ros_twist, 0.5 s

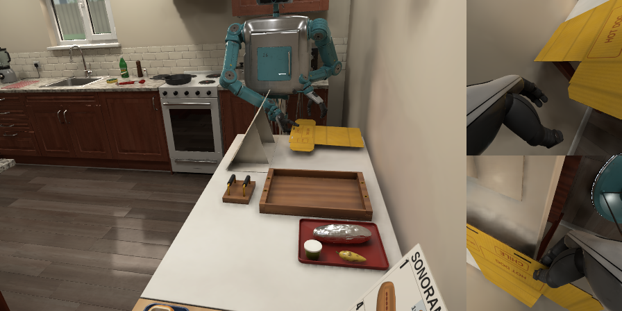R 305 157 36, 38 92 6, 3 6 -100, 0, tips 16 38 124, 21 48 125, 7 49 125. L 139 247 55, 0 0 -100, -38 -92 0, 60, tips 15 -9 124, 21 -84 125, 5 -84 125. Base. Camera 2052 346 670, -87 -28 -41, -28 96 -7

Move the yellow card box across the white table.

right_twist: {linear: {x: 0.004, y: 0.003, z: 0.135}, angular: {x: 0.10, y: -0.03, z: 0.00}}
right_gripper: {position: 0.000}
right_thumb: {thumb_x: 0.000, thumb_y: 0.000, thumb_z: 0.000}
right_index: {index_x: 0.000, index_y: 0.000, index_z: 0.000}
right_middle: {middle_x: 0.000, middle_y: 0.000, middle_z: 0.000}
left_twist: {linear: {x: 0.000, y: 0.000, z: 0.000}, angular: {x: 0.00, y: 0.00, z: 0.00}}
left_gripper: {position: 0.060}
left_thumb: {thumb_x: 0.000, thumb_y: 0.000, thumb_z: 0.000}
left_index: {index_x: 0.000, index_y: 0.000, index_z: 0.000}
left_middle: {middle_x: 0.000, middle_y: 0.000, middle_z: 0.000}
cmd_vel: {linear: {x: 0.000, y: 0.000}, angular: {z: 0.000}}
